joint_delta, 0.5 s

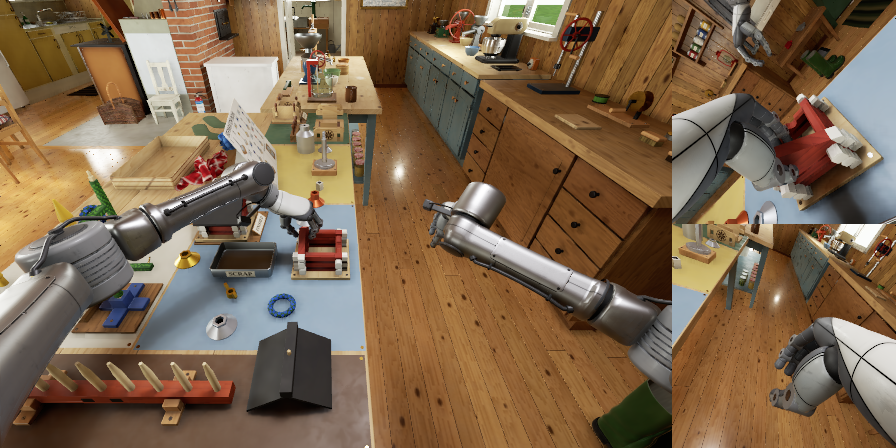R joints 46 48 -48 98 30 -72 78, 756 -263 122, 12 17 -98, 93 -35 5, 28, tips 15 29 134, 26 72 135, 7 73 135, -11 44 71. L joints 67 35 -59 66 101 -53 -65, 794 91 104, 27 -9 -96, 1 100 -9, 27, tips 15 -29 134, 25 -72 136, 7 -73 135, -11 -43 71. Torso joints 714. Base. Head 0 38. Camera 144 0 645, 79 0 -62, 0 -100 0

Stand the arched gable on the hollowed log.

R499500500500499500500501t500499500m500500499r500500500 L424434711511320368518501t500500500i500501500m500499500r500500500 B500500500 E500500
